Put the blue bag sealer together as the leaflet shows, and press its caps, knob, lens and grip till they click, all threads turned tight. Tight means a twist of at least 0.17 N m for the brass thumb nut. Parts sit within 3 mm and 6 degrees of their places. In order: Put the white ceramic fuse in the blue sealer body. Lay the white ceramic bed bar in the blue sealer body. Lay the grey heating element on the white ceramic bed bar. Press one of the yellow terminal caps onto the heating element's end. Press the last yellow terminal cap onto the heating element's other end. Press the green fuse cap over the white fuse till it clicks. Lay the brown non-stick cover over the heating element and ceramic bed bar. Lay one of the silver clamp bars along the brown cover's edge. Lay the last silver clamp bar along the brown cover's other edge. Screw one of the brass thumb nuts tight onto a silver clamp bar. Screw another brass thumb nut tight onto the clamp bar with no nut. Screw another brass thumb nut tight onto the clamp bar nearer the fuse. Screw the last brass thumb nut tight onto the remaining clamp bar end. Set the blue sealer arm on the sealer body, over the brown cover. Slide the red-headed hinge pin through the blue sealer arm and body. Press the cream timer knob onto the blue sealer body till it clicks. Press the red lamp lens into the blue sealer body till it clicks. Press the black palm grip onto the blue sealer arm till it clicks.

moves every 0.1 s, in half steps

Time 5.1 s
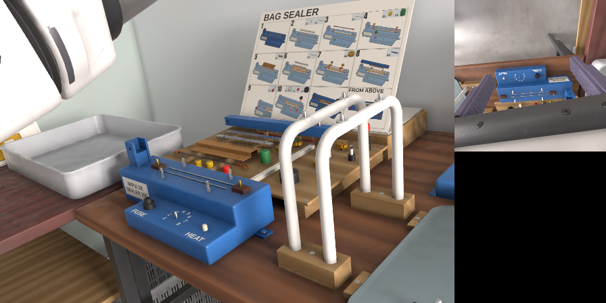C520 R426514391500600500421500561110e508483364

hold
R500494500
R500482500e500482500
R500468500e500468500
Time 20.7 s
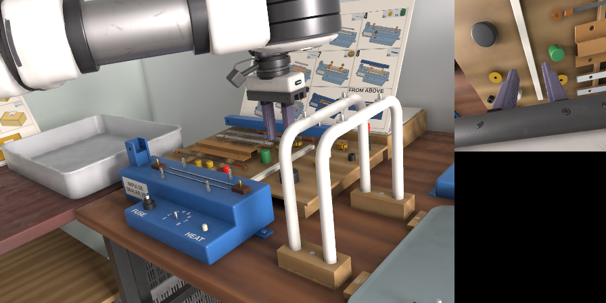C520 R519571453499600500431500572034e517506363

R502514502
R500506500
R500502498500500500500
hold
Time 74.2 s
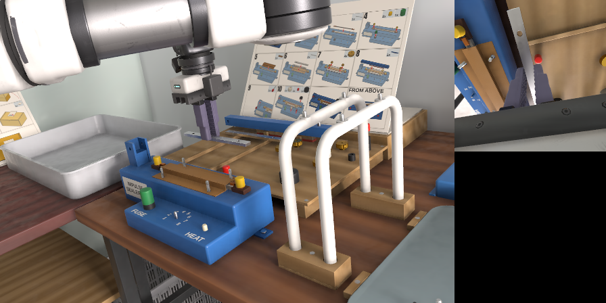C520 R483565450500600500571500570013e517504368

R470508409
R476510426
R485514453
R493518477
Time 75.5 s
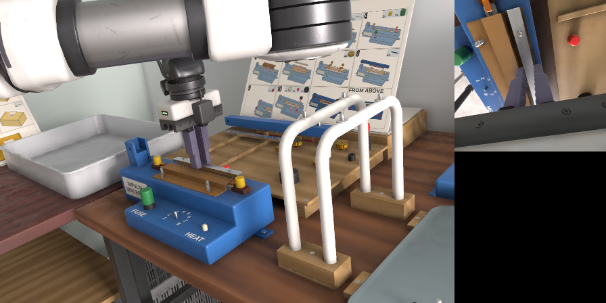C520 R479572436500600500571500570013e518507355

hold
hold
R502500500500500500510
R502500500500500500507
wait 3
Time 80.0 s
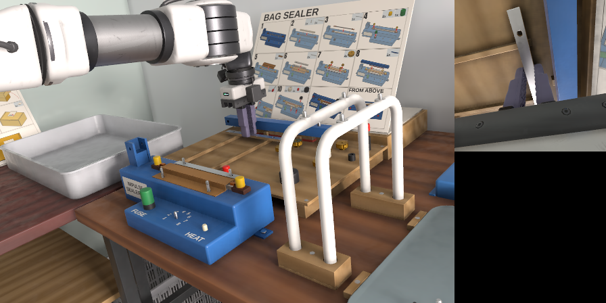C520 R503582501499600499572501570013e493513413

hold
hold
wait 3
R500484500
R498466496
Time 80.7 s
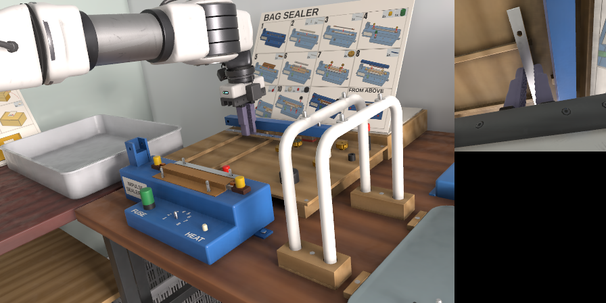C520 R503581502499600499572501570013e493513413

R490444479
R481432456
R470438433
R460456414
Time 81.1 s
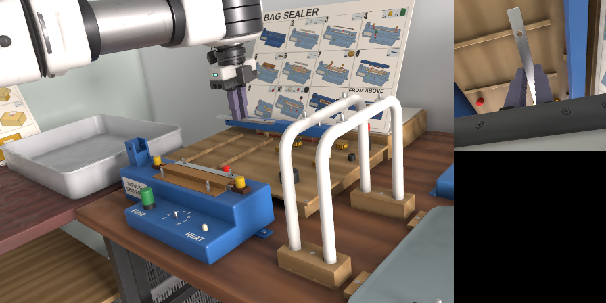C520 R498568491500600500571500570013e501506403

R455474402
R455484400
R454494398
R454498398
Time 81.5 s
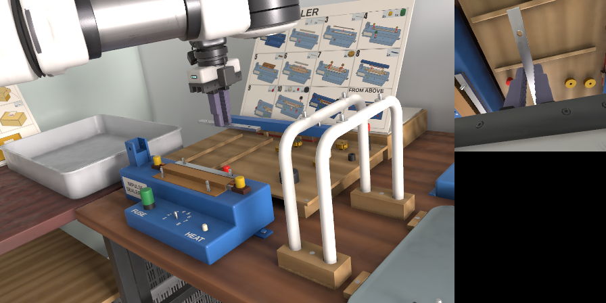C520 R489565470500600500571500570013e511503385

R454500396e529506422
R454500398
R454502398
R454502398
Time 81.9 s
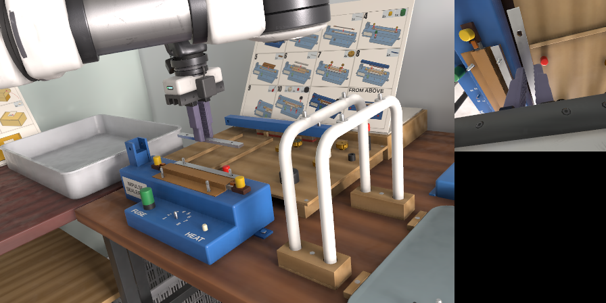C520 R480565449500600500571500570013e516504369

R455502400
R455504404
R460508416
R470510433
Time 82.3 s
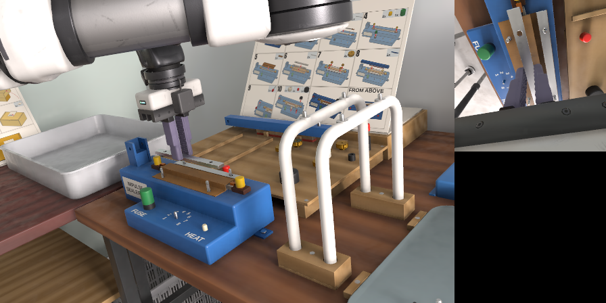C520 R471566431501600500571500570013e518503355

R481514460
R492516481
R497512494
hold
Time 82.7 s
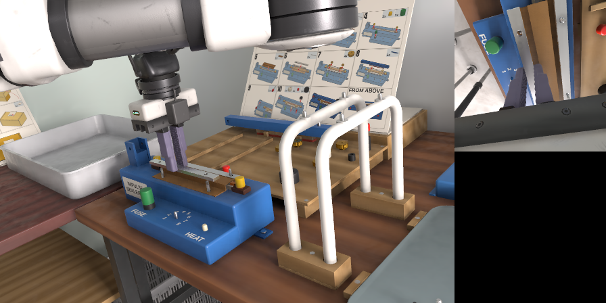C520 R470568427500600499572500570013e518504351

hold
hold
R500508500
R500518500
R500522500e500516500
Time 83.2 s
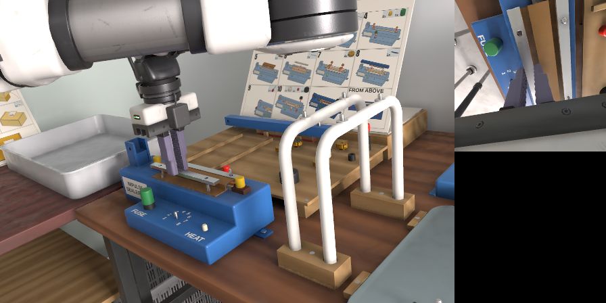C520 R470570427500600500572500570013e518505351

R500520500e502518496
hold
R500502500
hold
hold
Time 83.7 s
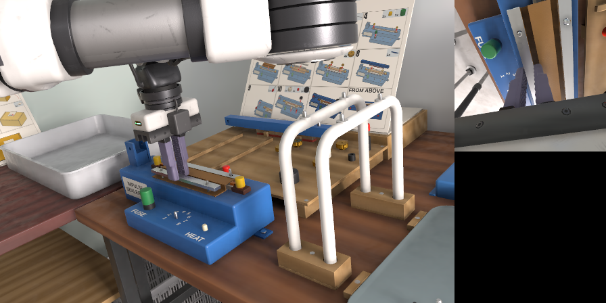C520 R470573427500600499572500570013e518507351

R500500500500500500510
R500500500500500500507
hold
hold
hold
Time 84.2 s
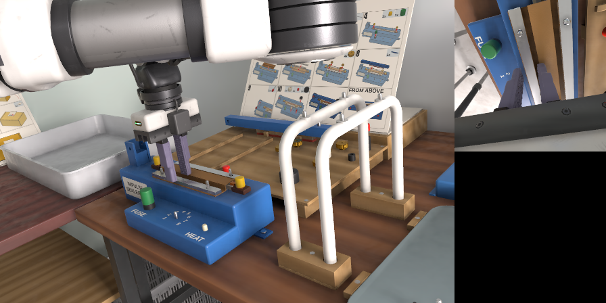C520 R470573427500600499572500570020e518508351

hold
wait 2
R507490505500496500500
R518480514500488500500
R542478535500472500500
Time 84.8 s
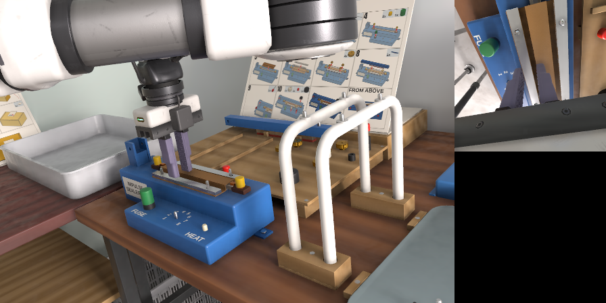C520 R471571428500600500569500573020e518506351

R565486557500458500526
R579492572500450500500
R583496575500446500500
R585498575500444500500
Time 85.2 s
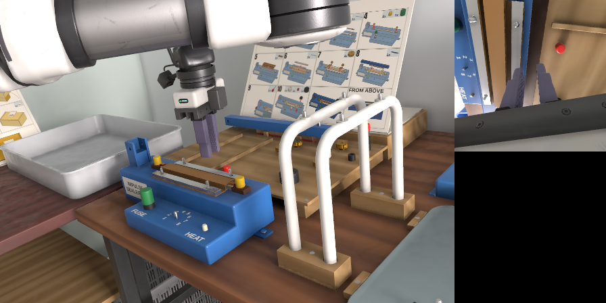C520 R486568442500600499540501591024e518504358

R585498573502444500500
R585502573502444500500
R585504573502446498500
R585510573500446498500
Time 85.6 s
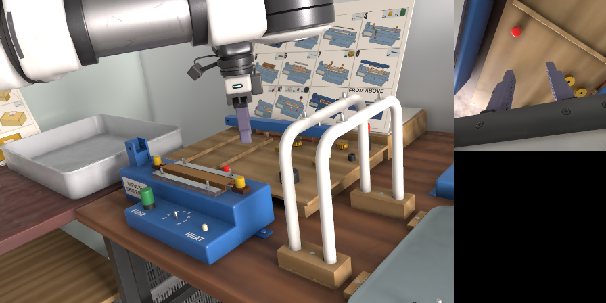C520 R502568455499600500506500600046e517504368

R580514569500448498500
R567524559500456500500
R551530545502466500500
R529530527502480498500
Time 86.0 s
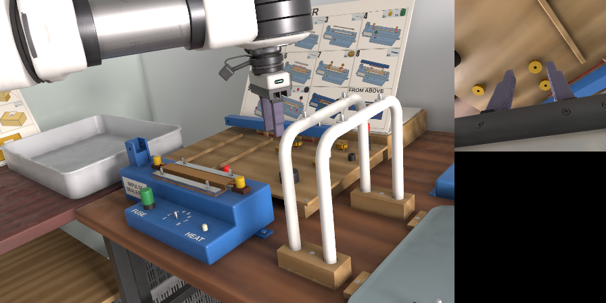C520 R518573470498600499470500595046e513507380

R511524511502492498500
R502514502
hold
hold
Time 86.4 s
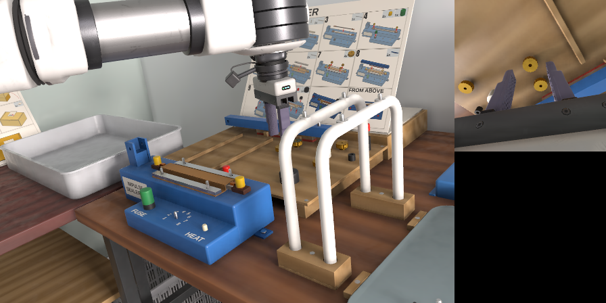C520 R519576471499600500466500594046e513508381

hold
R500508500
R500518500500502500500
R500528500
R500530500500502500500
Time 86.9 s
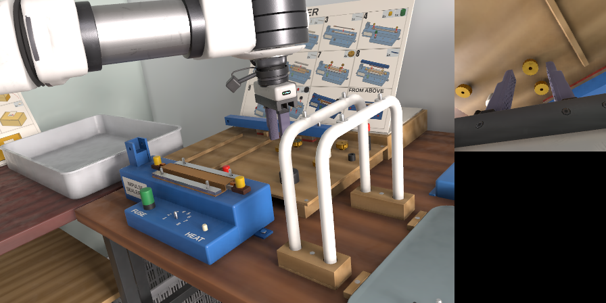C520 R519579471499600500467500594046e513510382

R500524500
R500516500
hold
hold
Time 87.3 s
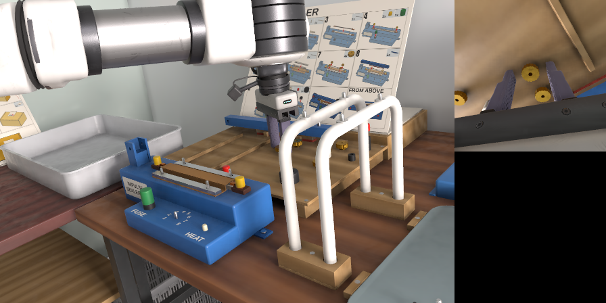C520 R519583471499600500468500595046e512512382

R500500500
hold
R500500500500500500460
R500500500500500500460
R500500500500500500460
R500500500500500500460
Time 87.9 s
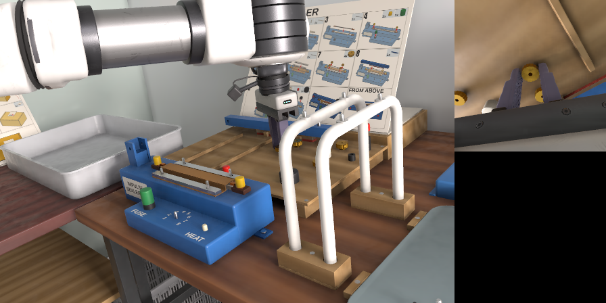C520 R519583471499600500468500595024e512512382

hold
hold
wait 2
R500484500
R498466496500498500500
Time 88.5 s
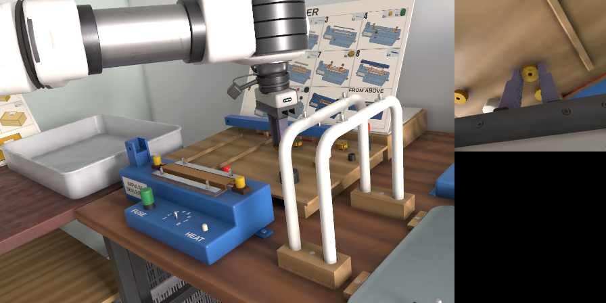C520 R519581471499600500467500595023e512511382

R488442483500490500500e509476477
R478428466500482500500e514472462
R466430445500468500500e518466444
R454446427498456500500e518470430
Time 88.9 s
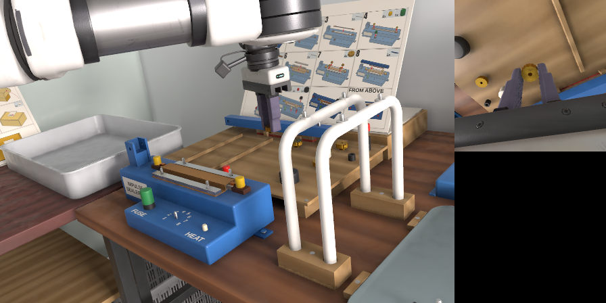C520 R514567462500600500451500587023e515505374

R446470414498450500500e517484420
R444480410498448502500
R441490408498448502500
R439496408498446502500
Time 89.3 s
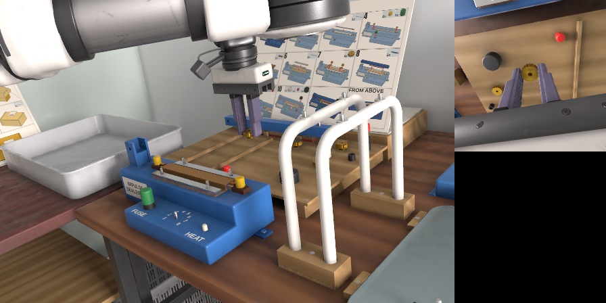C520 R502564444500600500423500563023e518502357

R439500408498446502500
R441502408498446500500
R441504408498448500500
R444506412498450502500
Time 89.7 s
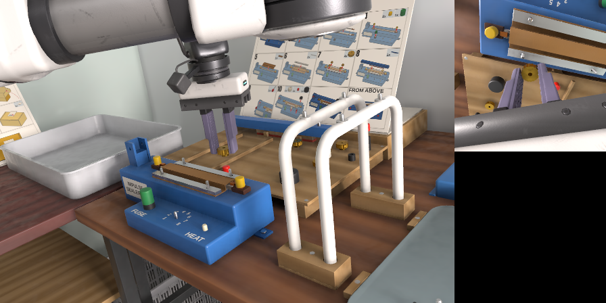C520 R490564424501600500405501530023e518501341

R451508425500456502500e489508439
R461510440500464502500e489510453
R476514462498478500500e495510472
R490516483498490500500e498508486
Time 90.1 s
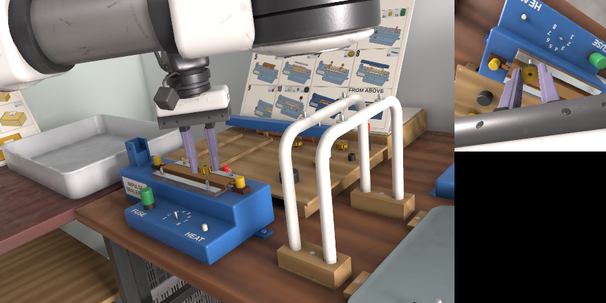C520 R483566414501600500400501508023e516502330

R498510496
hold
hold
R500500500
hold
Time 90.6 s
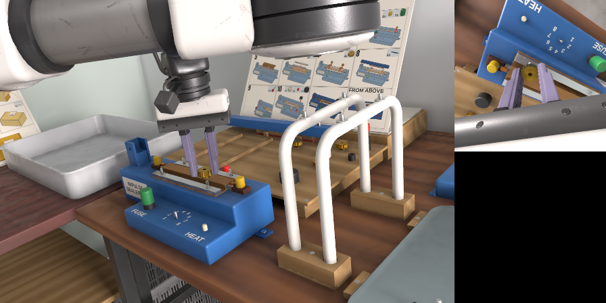C520 R483567413500600499400500508023e516503330

Re500470502
Re499438506
Re495420511
R500500500e493424511
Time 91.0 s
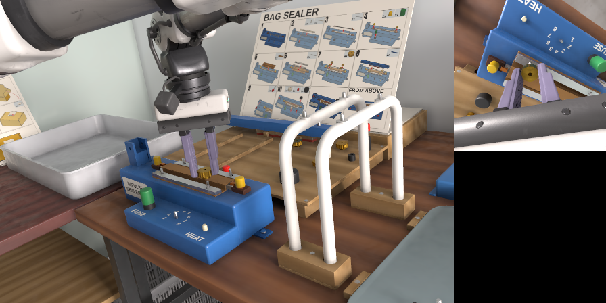C520 R483568414501600499400501508023e516493331

Re490424515
Re488426515
R500500498
Re494480505
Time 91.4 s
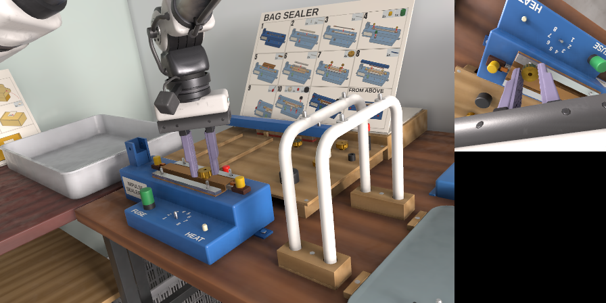C520 R483568414501600500400501508023e513479334

hold
hold
hold
R500504502
R500510502
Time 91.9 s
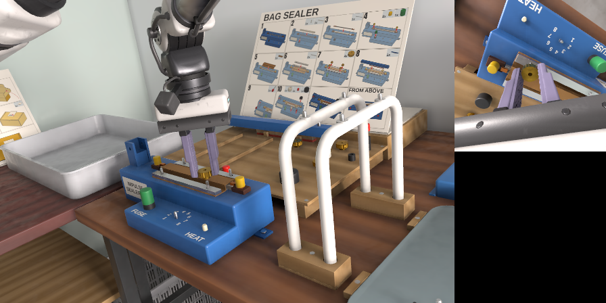C520 R483568413500600499400500508023e513478334

R500514500
R500514500
R500514500
R500512500
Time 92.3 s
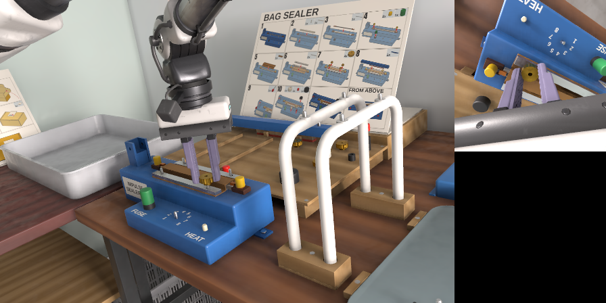C520 R483571414500600500400500508023e514480335

hold
hold
hold
hold
R500502500500544500500
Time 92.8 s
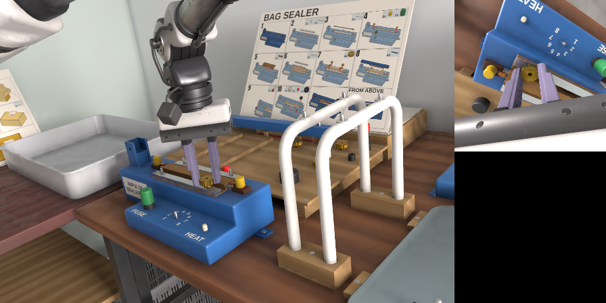C520 R483572414500600500401500510023e514480335

R500502500500588500500
R500502500500608500500
R500502500500610500500
R500502500500612500500
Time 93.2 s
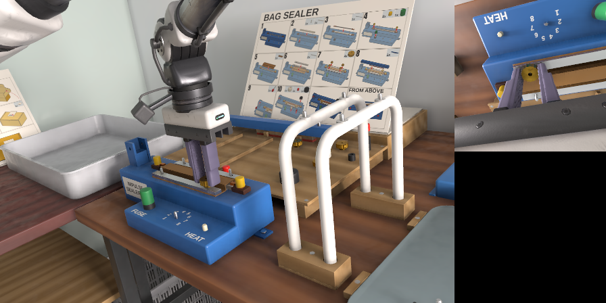C520 R483572414500600500428500570023e514480336

R500502500500612500500
R500502500500610500500
R500502500500610500500
R500502500500610500500
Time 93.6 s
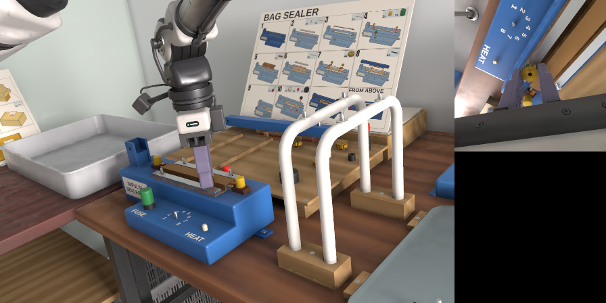C520 R483572414500600500510500599023e514479336

R500502500500610498500
R500502502500612498500
R500502502500612500500
R500502502500610500500
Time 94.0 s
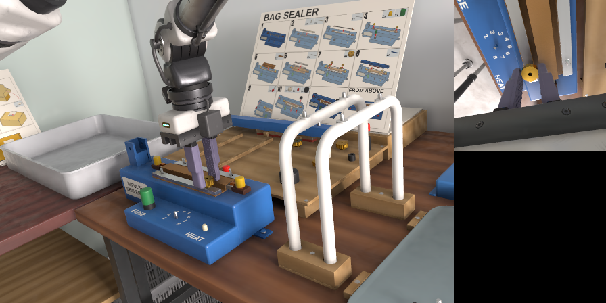C520 R483572413500600499578500562023e513478336

R500502502500610500500
R500502502502610500500
R500502502502612500500
R500500502500612500500
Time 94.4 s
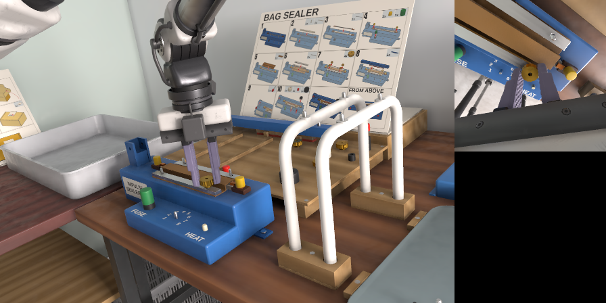C520 R483572413500600500599500487023e513476337

R500502502500610500500e504516498
R500500502500610498500e509534489
R500500502500610498500
R500500502500610500500
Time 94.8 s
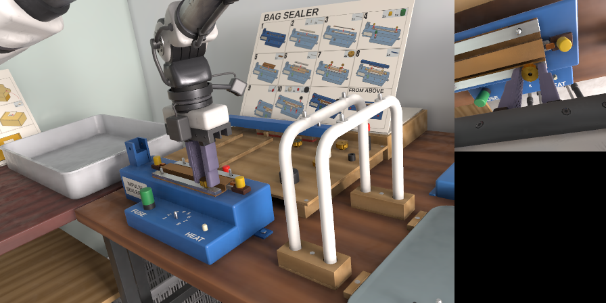C520 R483572413500600499560500420023e514480335

R500500502500610498500
R502500502500610498500
R502500502500610500500
R502500502500610500500
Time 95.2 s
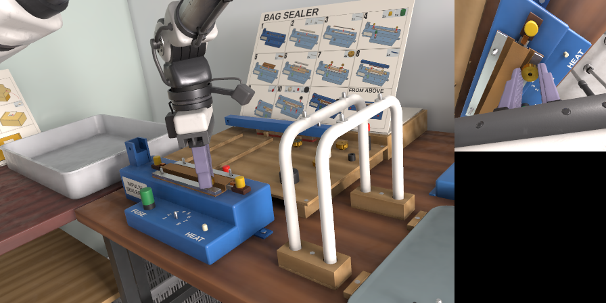C520 R483572414500600500485500401023e514479336

R502500502500610498500
R502500502500610498500
R502500500500602500510
R502500500500566500508
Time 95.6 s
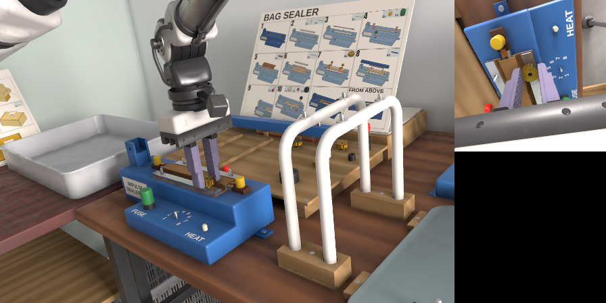C520 R483572414500600500422500437023e513478336

R502500500500526498500
hold
R500500500500500500500
hold
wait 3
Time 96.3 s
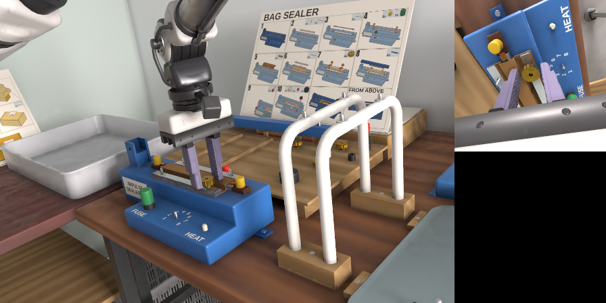C520 R484572414500600500419500441031e513478336

R498500500500454500500
R500500500500406500500e502512500
R500500500500386500500
R500500500500386500500
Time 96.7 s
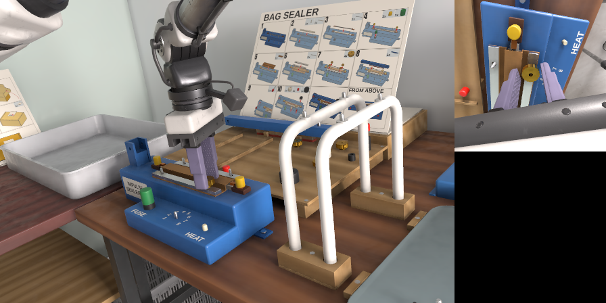C520 R483572414500600500470500405031e514479336

R500500500500386500500
R500500500500384500500
R500500500500384500500
R500500500500384500500
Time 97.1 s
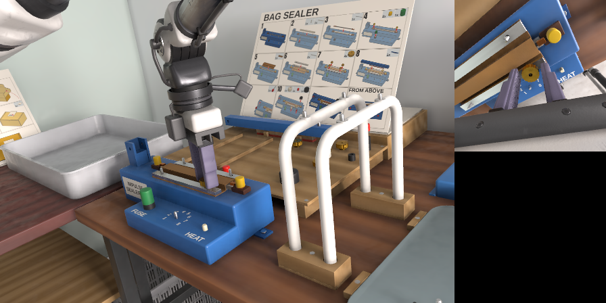C520 R483572414501600500551500414031e514479336

R500500500500386500500
R500500500500386500500
R500500500500386500500e502510498
R500500500500384500500
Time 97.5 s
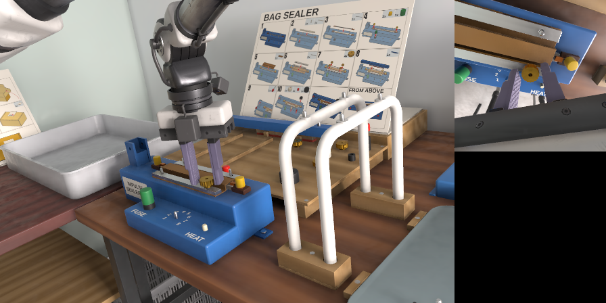C520 R483572414500600500595500469031e514480335

R500502500500384500500
R500502500500386500500
R500500500498386500500
R500500500498384500500
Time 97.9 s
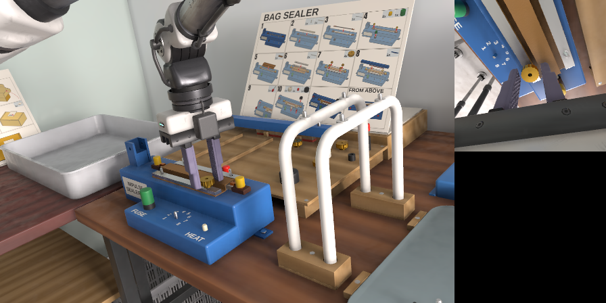C520 R483572414500600500587500550031e514481335

R500500500500384500500
R500500500500386502500e501510494
R500500500500386502500
R500500500500386500500
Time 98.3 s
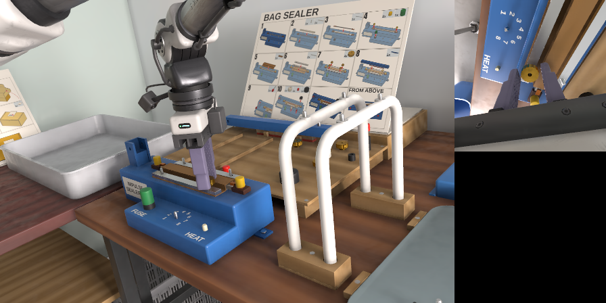C520 R483572414500600500521500598031e514482335

R500500500500384500500
R500500500500384500500
R500500500500384500500
R500500500500386500500
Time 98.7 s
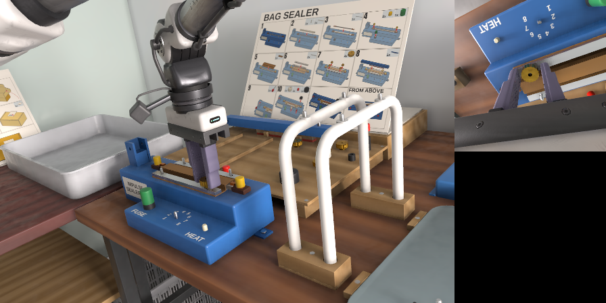C520 R483572414500600500433500574031e514482335

R500500500500386500500
R500500500500386500500
R500500500500384500500
R500500500500392500500e500506502
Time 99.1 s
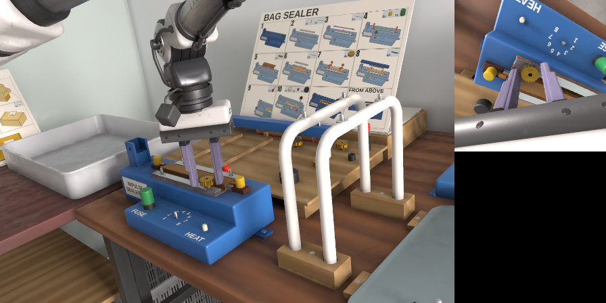C520 R483572414500600500400500501031e514483334

R500500500500432500500
R500500500500474500500
hold
R500500500500500500483
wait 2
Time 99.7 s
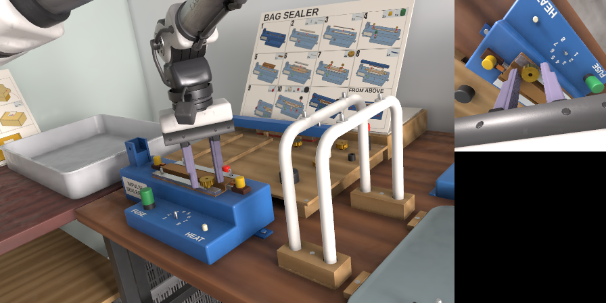C520 R483572414500600500402500480031e514483334

hold
hold
hold
hold
hold
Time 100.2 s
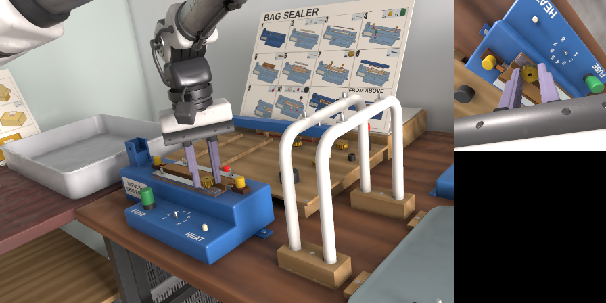C520 R483572414500600500402500481023e514483334

R500500500500546500500
R500500500500594500500
R500500500500614500500
R500500500500614500500
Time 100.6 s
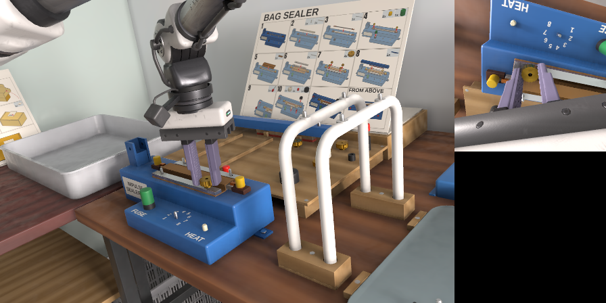C520 R483572414500600500410500543023e514483334

R500500500500614500500
R500500500500616500500
R500498500500616500500
R500498500500614500500
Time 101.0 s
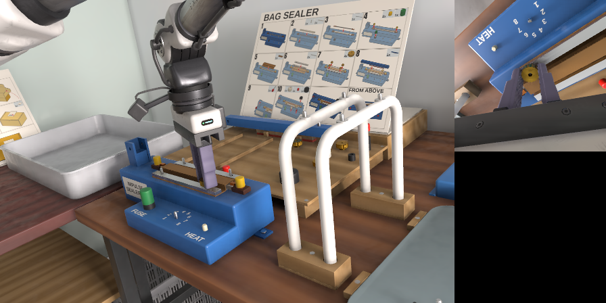C520 R483572414500600500471500596023e514482335

R500498502500614500500
R500498502500616500500
R500498502500616500500
R500498502500614500500
